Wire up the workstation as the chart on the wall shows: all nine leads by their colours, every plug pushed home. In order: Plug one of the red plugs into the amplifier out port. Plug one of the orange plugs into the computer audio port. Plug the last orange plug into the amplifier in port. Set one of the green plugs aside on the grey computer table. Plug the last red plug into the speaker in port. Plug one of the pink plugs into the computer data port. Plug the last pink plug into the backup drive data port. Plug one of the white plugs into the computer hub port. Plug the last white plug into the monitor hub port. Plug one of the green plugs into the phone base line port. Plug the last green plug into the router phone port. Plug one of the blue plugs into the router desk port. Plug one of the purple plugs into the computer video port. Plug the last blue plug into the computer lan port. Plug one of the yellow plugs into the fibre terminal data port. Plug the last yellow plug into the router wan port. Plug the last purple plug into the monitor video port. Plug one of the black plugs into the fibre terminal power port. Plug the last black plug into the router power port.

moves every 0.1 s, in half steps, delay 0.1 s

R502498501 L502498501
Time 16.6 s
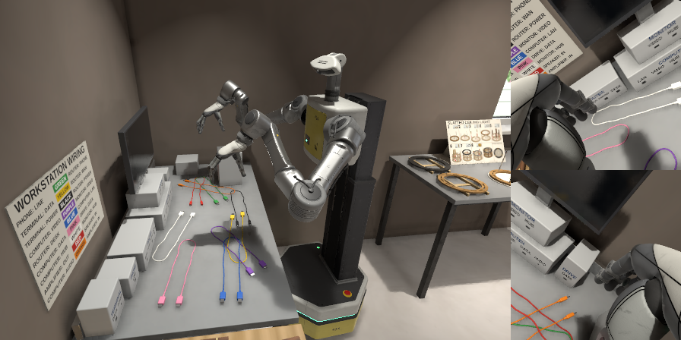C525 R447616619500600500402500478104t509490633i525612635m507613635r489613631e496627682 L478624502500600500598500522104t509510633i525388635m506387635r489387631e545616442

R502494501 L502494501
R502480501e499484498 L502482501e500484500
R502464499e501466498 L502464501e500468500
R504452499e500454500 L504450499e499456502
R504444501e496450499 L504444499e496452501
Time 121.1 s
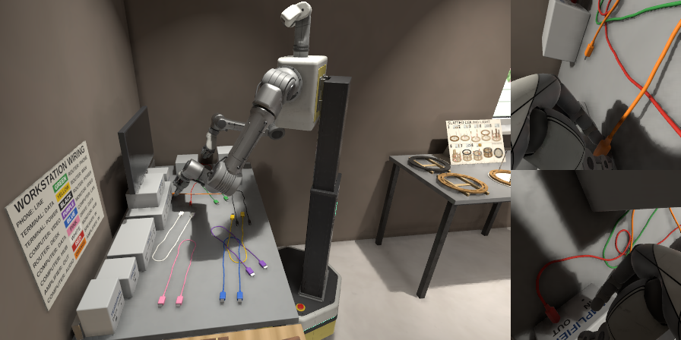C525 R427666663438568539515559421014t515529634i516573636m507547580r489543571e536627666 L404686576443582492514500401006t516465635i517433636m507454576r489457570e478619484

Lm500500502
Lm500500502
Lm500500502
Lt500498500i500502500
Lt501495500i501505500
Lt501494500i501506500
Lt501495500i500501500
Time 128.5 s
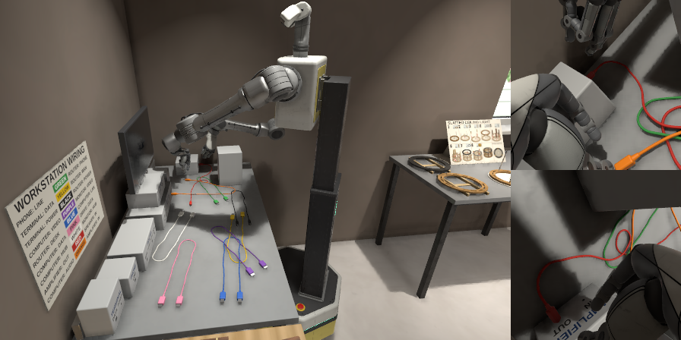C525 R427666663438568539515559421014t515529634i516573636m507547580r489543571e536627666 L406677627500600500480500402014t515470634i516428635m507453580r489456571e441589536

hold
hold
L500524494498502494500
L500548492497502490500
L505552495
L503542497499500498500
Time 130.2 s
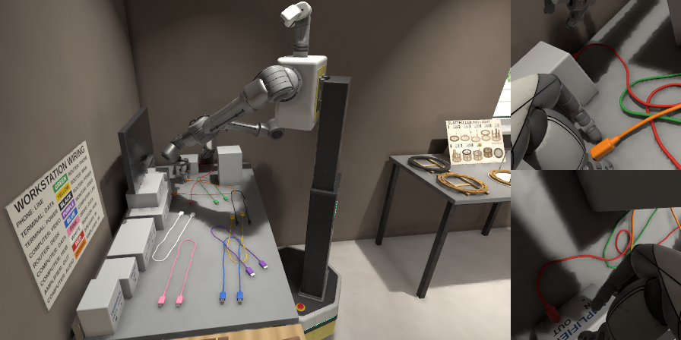C525 R427666663438568539515559421014t515529634i516573636m507547580r489543571e536627666 L406691626505600499479500402013t515470634i516428635m507453580r489456571e449595551

L505496496
hold
Lt500498500i500504500
Lt500496500i500505500
Li500505500
Lt501497500i501506500
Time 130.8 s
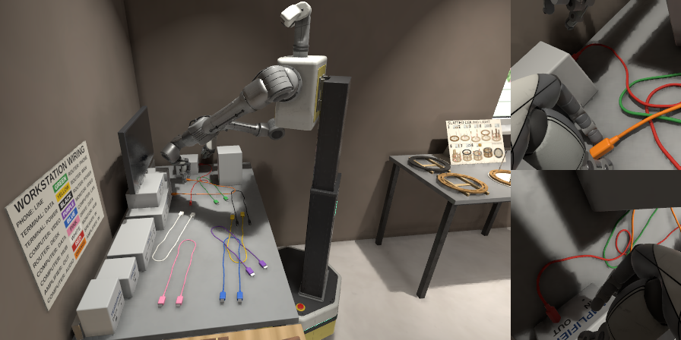C525 R427666663438568539515559421014t515529634i516573636m507547580r489543571e536627666 L406691626505600499479500402008t516467634i516433636m507453580r489456571e449595551

Lt501497500i501506500
Li501506500
Lt500497501i500506500
Lt500501500i500502499
Lt500495498i501507497m500500499
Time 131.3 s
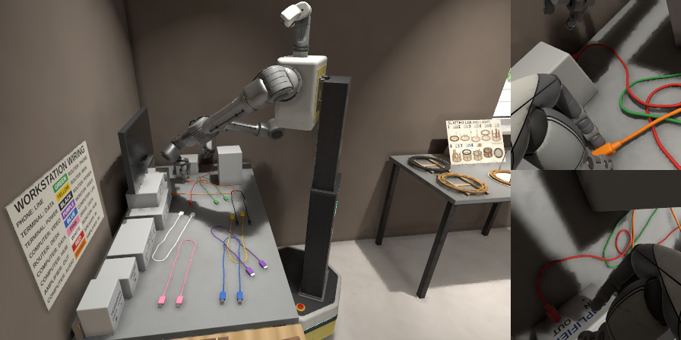C525 R427666663438568539515559421014t515529634i516573636m507547580r489543571e536627666 L406691626505600499479500402003t516465635i517439636m507453580r489456571e449595551

Lt501488496i502511495m500500496r500500497
Lt502483495i503514495
Lt501484495m500500497r500500497
Lt501485495i502514495m500500497r500500497
Lt501486495m500500497r500500497
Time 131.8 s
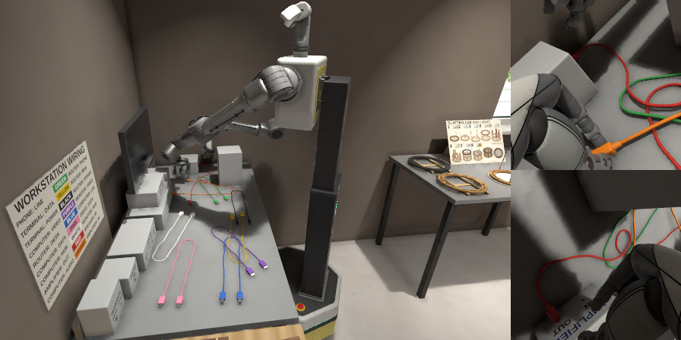C525 R427666663438568539515559421014t515529634i516573636m507547580r489543571e536627666 L406691626505600499479500402000t516463634i519440636m507453576r489456567e449595551

Lt501487496m500500497r500500497
Lt501487496i502515494m500500497r500499497
Lt501487496m500500497r500499497
L503486497t501486495m500500497r500499497
L503470497500498500500t501486495m500500497
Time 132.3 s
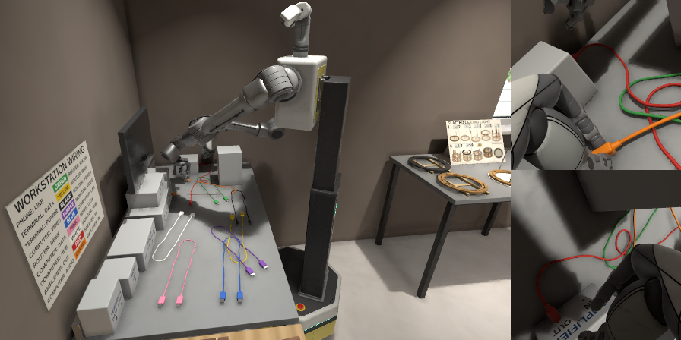C525 R427666663438568539515559421014t515529634i516573636m507547580r489543571e536627666 L406691626505600499479500402001t516463634i517440635m507452571r489455563e449595551

L503466495498486501500t501486495m500499497r500499498e473488447
L509476493498464501500t501486495e470486430
L513486494501450502500t501486495r500499499
L519492495502446501500t501486496
L524496497504446499500t501486496
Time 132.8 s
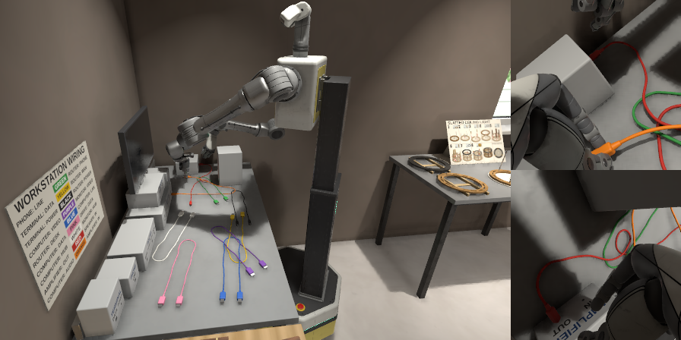C525 R427666663438568539515559421014t515529634i516573636m507547580r489543571e536627666 L407685625505600498507498400001t516463633i517440635m507451568r489454560e442591535

L525500499504446499500t501486496
L520500498502448501500t501486495
L518500497502454501500t501486495
L513500496501468502500t501486495
Lt501486496
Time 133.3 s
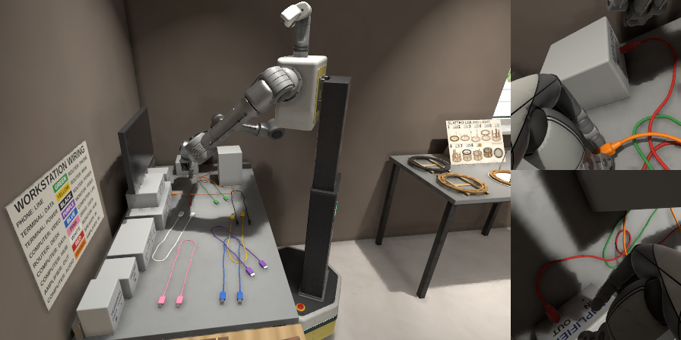C525 R427666663438568539515559421014t515529634i516573636m507547580r489543571e536627667 L413685625506600502550499413001t516463633i517440635m507451568r489454560e451605524

L502500499501496502500t501486496
Lt501486496
Lt501486495
Lt501486495
Lt501486495
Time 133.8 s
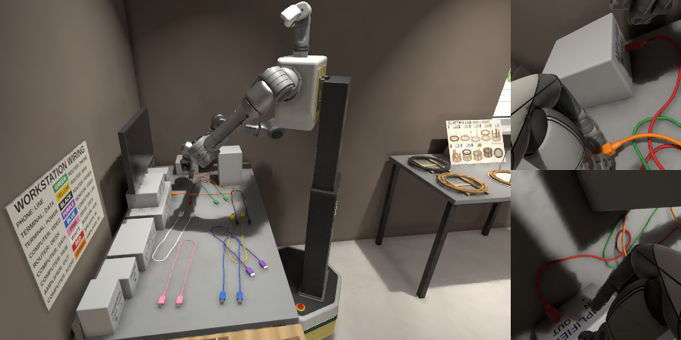C525 R427666663438568539515559421014t515529634i516573636m507547580r489543571e536627666 L413685625505600503553500415001t516463634i517440635m507451568r489454560e454608523

Lt501486495
L502506499t501486496
L500520500t501486496
L501524502t501486496
L500520500t501486495
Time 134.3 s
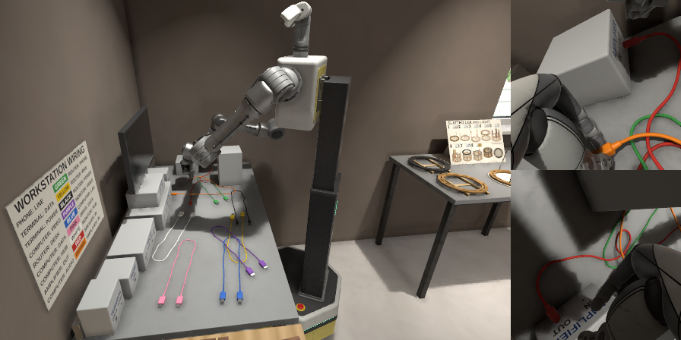C525 R427666663438568539515559421014t515529634i516573636m507547580r489543571e536627666 L413689625505600503553500415001t516463634i517441635m507451568r489454560e455609525

L502512499t501486495
Lt501486495
Lt501486496
L501498498t501486496
Lt501486496
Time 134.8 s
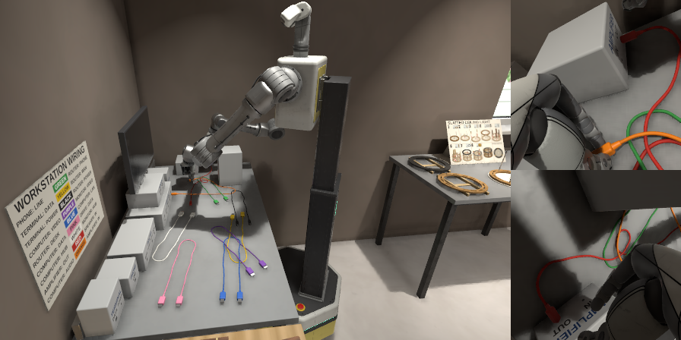C525 R427666663438568539515559421014t515529634i516573636m507547580r489543571e536627666 L413691625504600503553500415001t516463634i517441635m507451568r489454560e456610526

Lt501486495
Lt501486495
L500500500t501486495
Lt501486495
Lt501486496
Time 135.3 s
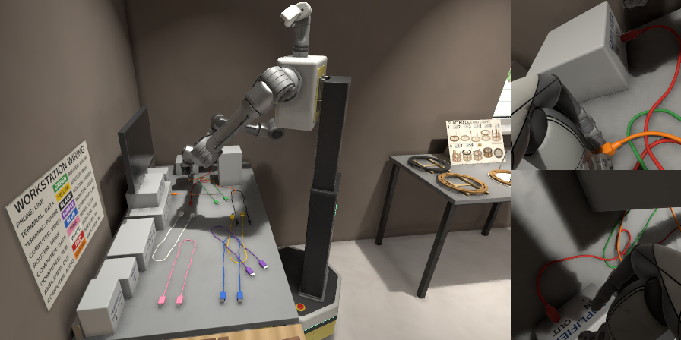C525 R427666663438568539515559421014t515529634i516573636m507547580r489543571e536627666 L412691625504600503553500415001t516463633i517440635m507451568r489454560e456610526

L502498499t501486496
Lt501486496
Lt501488497i502511496
Lt500496499i501504499
Lt500500499i500499500
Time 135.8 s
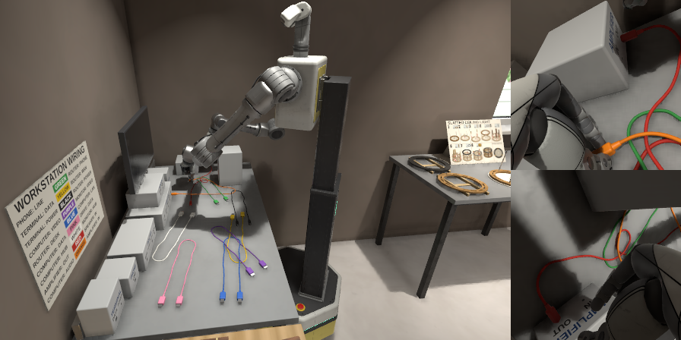C525 R427666663438568539515559421014t515529634i516573636m507547580r489543571e536627666 L412691626504600503553500415002t516464634i518440635m507451568r489454560e456610526

Lt500501500
hold
Lt500501500i500499500
Lt500502500i500497500
Lt499506500i499491500m500500502r500501503
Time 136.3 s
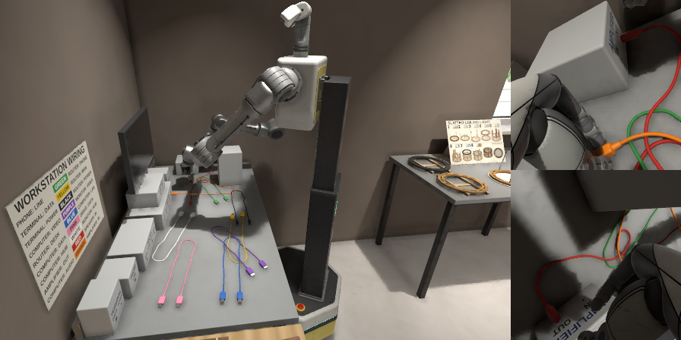C525 R427666663438568539515559421014t515529634i516573636m507547580r489543571e536627666 L412691626504600503553500415005t516466634i518438636m507451568r489454560e456610526

Lt499506500i499491500m500499504r500502506
Li499493500m500501505r500503507
Lt500501500m500502508r500502507
Lt500499500
Lm499499504r500500503
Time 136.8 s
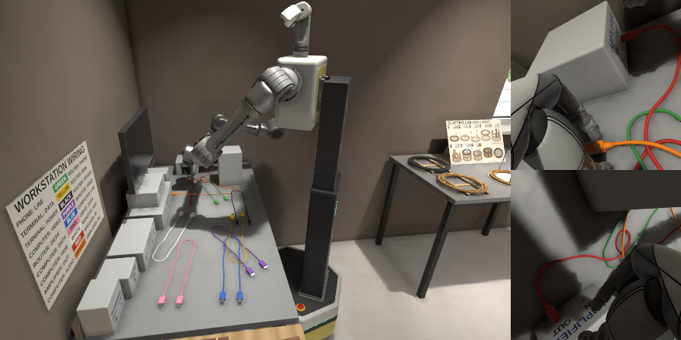C525 R427666663438568539515559421014t515529634i516573636m507547580r489543571e536627666 L412691626504600503553500415015t515472634i517428636m507453576r489457569e456610526

Lm499500502
L501496498m500500502r500500501
L501482498
L502464499
L502448499m500500501
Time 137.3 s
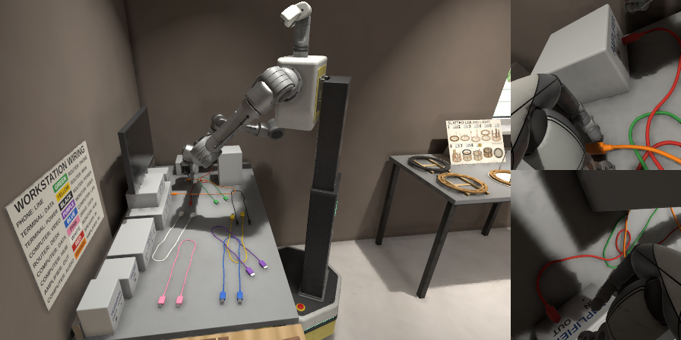C525 R427666663438568539515559421014t515529634i516573636m507547580r489543571e536627666 L412689625504600503553500415014t515471634i517428636m507453579r489457571e455610526

L502436499
L501428498
L502430499e469466486
L502454499
L500482500
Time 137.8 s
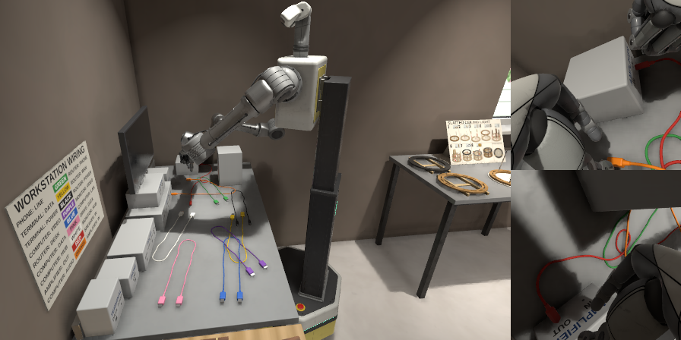C525 R427666663438568539515559421014t515529634i516573636m507547580r489543571e536627666 L412672626504600503553500415014t515471634i517428636m507453580r489457571e450604520

hold
hold
hold
hold
R495494481 L505472482
R487490460 L509444464
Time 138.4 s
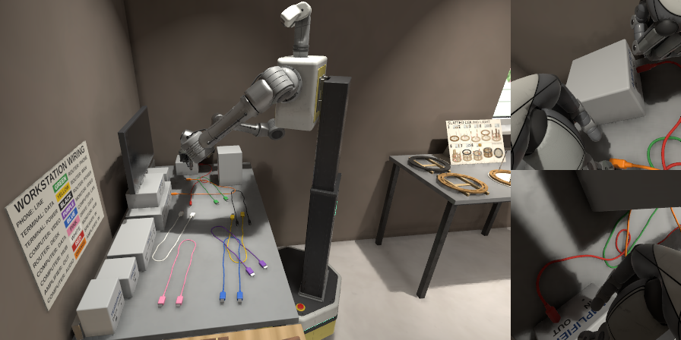C525 R427666663438568539515559421014t515529634i516573636m507547580r489543571e535627666 L412671625505600503553500415014t515471634i517428636m507453580r489457571e448602518

R476488438 L509420445
R470492425499502498500 L510408433
R470496423488506495500e453490472 L512412420
R472496429477510492500e451484483 L515426406
R475498441470514490500e454478499 L518448395
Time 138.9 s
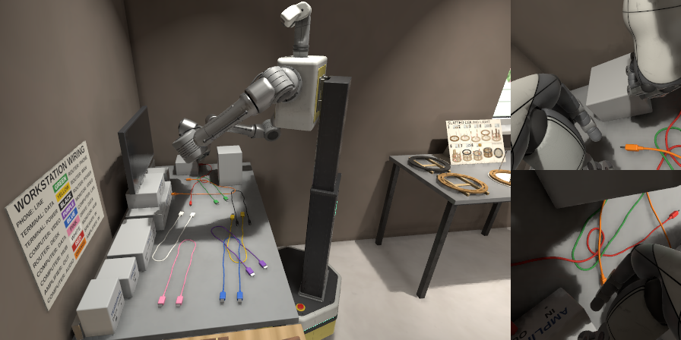C525 R419665645441572537514554417014t515529634i516573636m507547580r489543571e525626659 L415649608504600503553501415014t515471634i517428636m507453580r489457571e445592495

R478500450468516488500e458474512 L519466391
R483502461468514488500e465476514 L519486393
R486504466468512490500e473484501 L516494402
R488506474475510493500e480490495 L513498421
R491506484482508497500e485490500 L513498442
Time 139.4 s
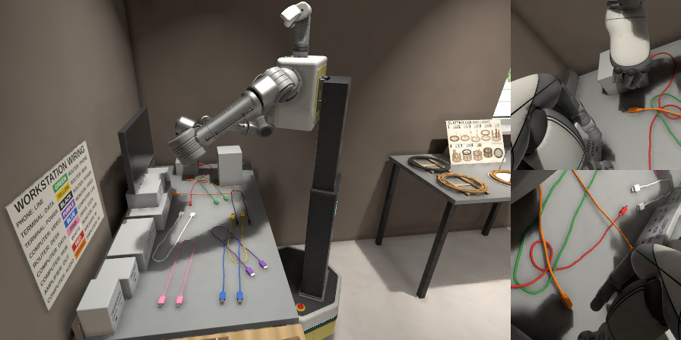C525 R414666633453585523507530405014t515529634i516573636m507547580r489543571e518622660 L419643583504600503553501415014t515471634i517428636m507453580r489457571e450585473

R498504494489504499500 L508500471
L504498493
R502498501
hold
hold
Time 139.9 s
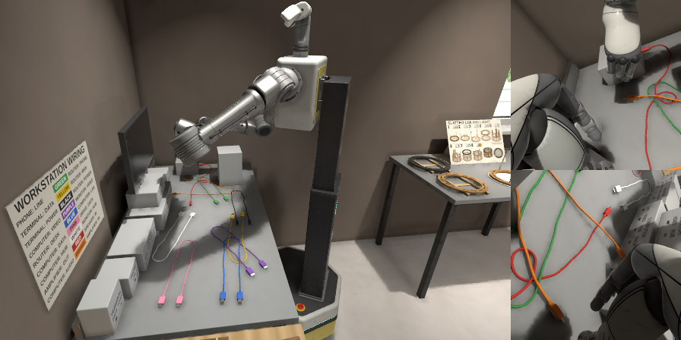C525 R413667630455588517504521402014t515529634i516573636m507547580r489543571e517621660 L420643575504600503553500415014t515471634i517428636m507453580r489457571e453582467

hold
R505498503
hold
hold
hold
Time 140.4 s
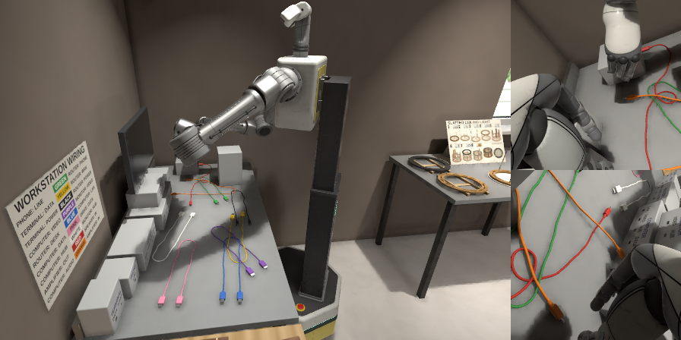C525 R413667630455588517504521402014t515529634i516573636m507547580r489543571e517621660 L420643575505600503553500415014t515471634i517428636m507453580r489457571e453581467

Re492490515
Re489476543
Re483464559
Re482456561
Re480452560
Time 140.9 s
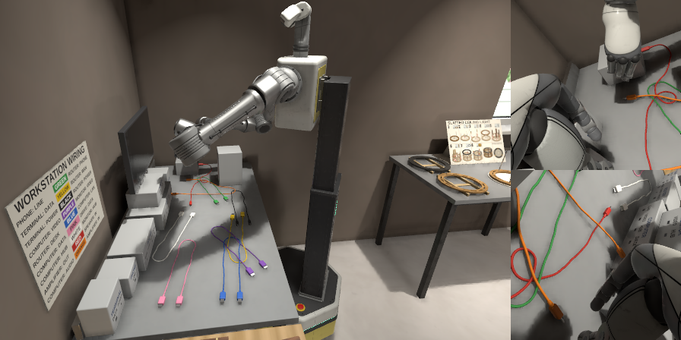C525 R413667630455587518504522403014t515529634i516573636m507547580r489543571e515614671 L420643575505600503553500415014t515471634i517428636m507453580r489457571e453581467

Re480458547
hold
L502498501
hold
hold
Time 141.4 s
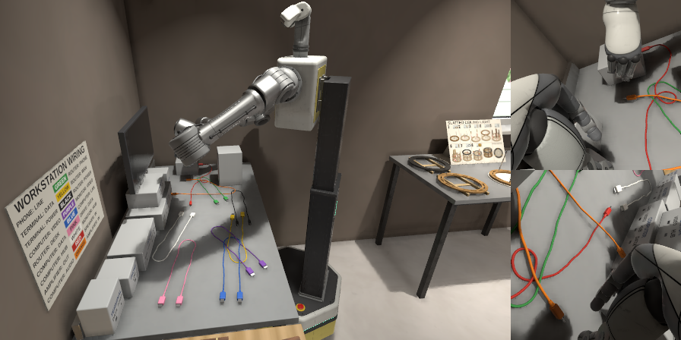C525 R413667630455588518504522402014t515529634i516573636m507547580r489543571e513609677 L420643575505600503553500415014t515471634i517428636m507453580r489457571e453582467

R499506496491502498500
R495514489484506494500
R494526487477508494500
R497534490476508494500
R498534494480506497500
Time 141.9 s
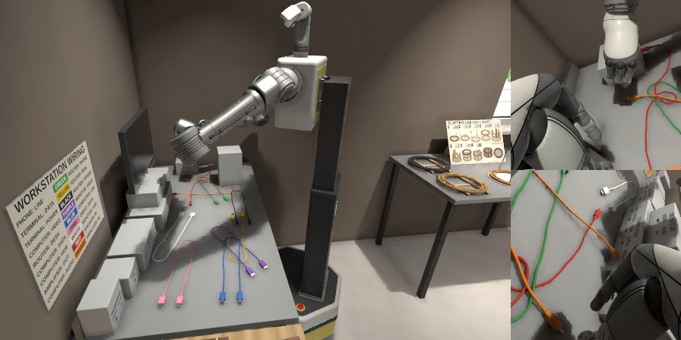C525 R412672628459591508500509400014t515529634i516573636m507547580r489543571e512610675 L420643575505600503553500415014t515471634i517428636m507453580r489457571e453582467

R501528496487506498500
R502516499491504498500
hold
hold
hold
R502524501502500499500
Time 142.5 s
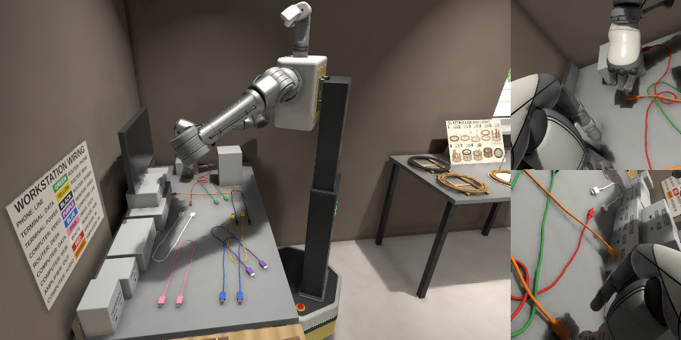C525 R411678627461592501497499400014t515529634i516573636m507547580r489543571e512612672 L420643575505600503553500415014t515471634i517428636m507453580r489457571e453582467

R500548500501502498500
R500550500
R502542501
R504532501
R504520501
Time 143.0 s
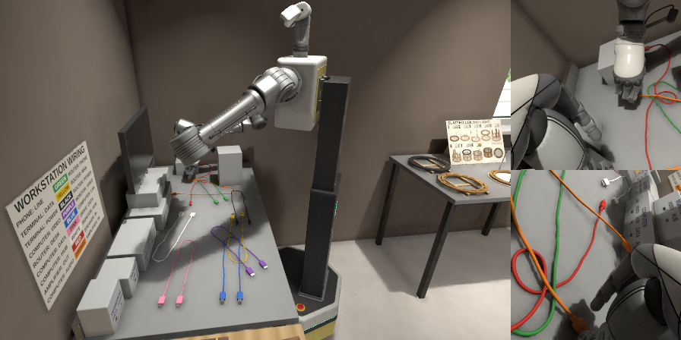C525 R411688627462593501496500400014t515529634i516573636m507547580r489543571e510613667 L420643575505600503553500415014t515471634i517428636m507453580r489457571e453582467

R504508501
R502502501
hold
Ri500499499
Rt500502500i500496500
Rt501505500i501494500
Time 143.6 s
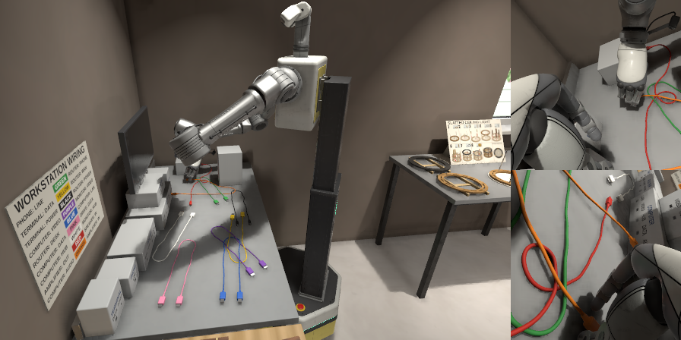C525 R411691627462593501496500400014t515530634i516572636m507547580r489543571e509614665 L420643575505600503553500415014t515471634i517428636m507453580r489457571e453582467

Rt501505500
Rt501505500i501492499
Rt501504500i501492499
Rt501504500
Rt501504500i501495500
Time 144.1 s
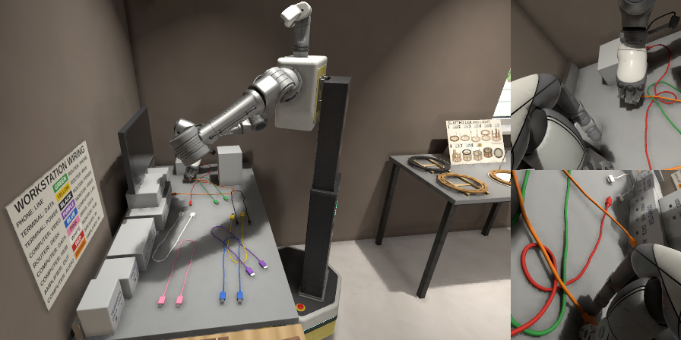C525 R411691627462592501496500400003t516536634i517564636m507547580r489543571e509614665 L420643575505600503553500415014t515471634i517428636m507453580r489457571e453582467

Rt501505500i501495500
Rt501505498i501495498m500500499
Rt501511496i502489496m500500497r500501497
Rt501515494i502484493m500500496r500500497
Rt501514495r500500497
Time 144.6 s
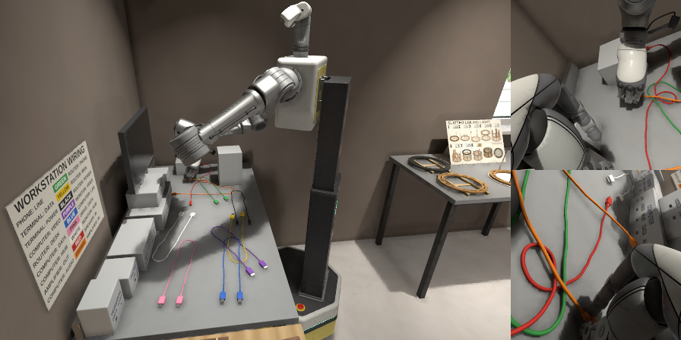C525 R411691627462592501496500400000t517539634i517562636m507547578r489544569e509614665 L420643575505600503553500415014t515471634i517428636m507453580r489457571e453582467

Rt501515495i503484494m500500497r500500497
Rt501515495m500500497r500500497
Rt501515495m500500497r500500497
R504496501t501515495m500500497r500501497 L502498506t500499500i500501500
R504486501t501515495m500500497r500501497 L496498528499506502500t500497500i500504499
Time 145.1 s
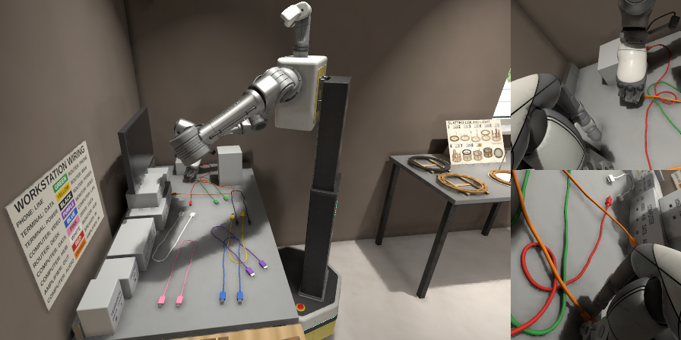C525 R411691627462593502496500400000t517539634i518561635m507548573r489544564e509614665 L420643575505600503553500415014t515470634i517428636m507453580r489457571e453582467

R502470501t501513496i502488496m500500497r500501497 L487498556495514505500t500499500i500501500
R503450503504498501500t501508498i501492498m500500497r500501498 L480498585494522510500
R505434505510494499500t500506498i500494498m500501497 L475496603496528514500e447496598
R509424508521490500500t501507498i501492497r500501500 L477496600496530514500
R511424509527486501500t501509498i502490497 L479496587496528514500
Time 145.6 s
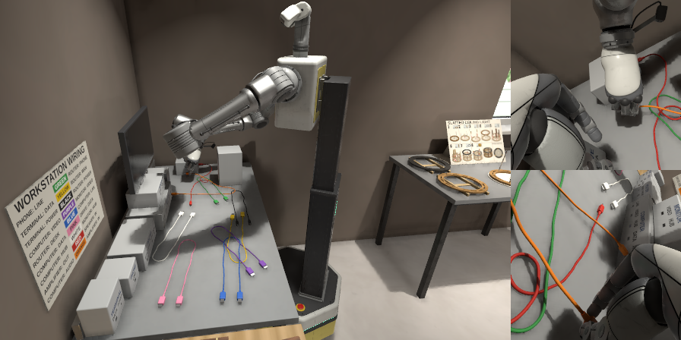C525 R412679628462592506499506400001t516538634i517562636m507548569r489546561e511612670 L414644594497600499537500407012t515469634i517429636m507453580r489457571e444582483

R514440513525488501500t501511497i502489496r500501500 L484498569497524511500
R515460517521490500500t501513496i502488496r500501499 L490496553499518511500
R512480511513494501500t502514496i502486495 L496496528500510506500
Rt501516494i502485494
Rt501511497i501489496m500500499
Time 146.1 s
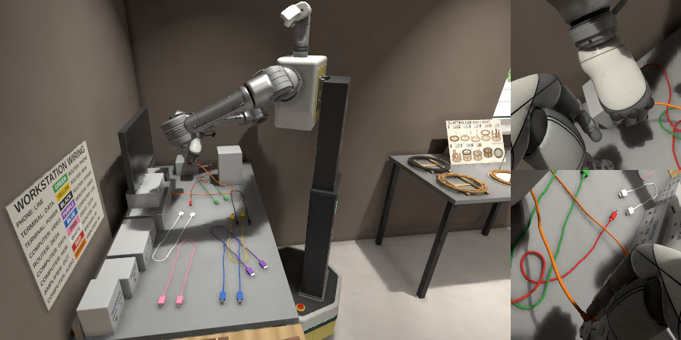C525 R415668632460589519507524403000t517539634i518562636m507549568r489547560e511607677 L410643609489599497521499402012t515469634i517429636m507453580r489457571e437580499

Rt501506498i501493498
Rm500500501r500499501
Rt501507498
Rt501507498
hold
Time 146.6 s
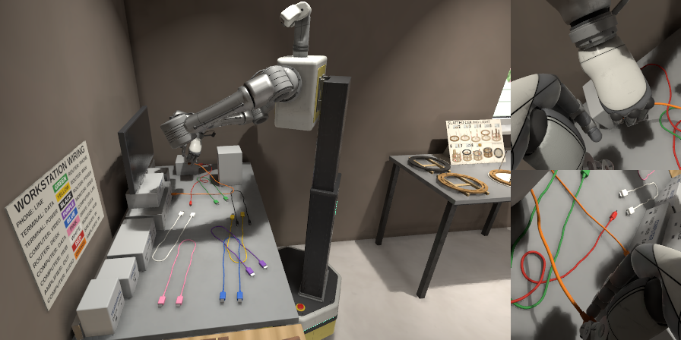C525 R414668631460590519507524403000t517539634i518561636m507549569r489546561e510607677 L410643608489599497521500402012t515469634i517429636m507453580r489457571e437580499

hold
hold
Re497506490
R502496499e505528467
Re513546442
